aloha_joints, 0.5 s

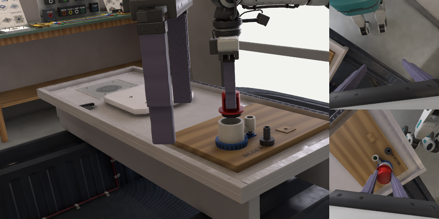R joints -26 105 35 106 -75 94 -157, 384 -430 917, -1 -1 -100, -4 100 -1, 43. L joints 140 24 -111 85 -46 97 -125, 425 117 1083, 0 0 -100, 0 100 0, 128. Torso joints 250. Base. Camera 332 596 1250, 20 -93 -32, -98 -18 -9
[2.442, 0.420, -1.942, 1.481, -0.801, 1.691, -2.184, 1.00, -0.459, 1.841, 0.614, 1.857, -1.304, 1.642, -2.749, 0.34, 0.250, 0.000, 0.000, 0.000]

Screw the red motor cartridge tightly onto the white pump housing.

[2.442, 0.421, -1.942, 1.481, -0.801, 1.691, -2.184, 1.00, -0.475, 1.840, 0.608, 1.870, -1.311, 1.613, -2.775, 0.24, 0.250, 0.000, 0.000, 0.000]
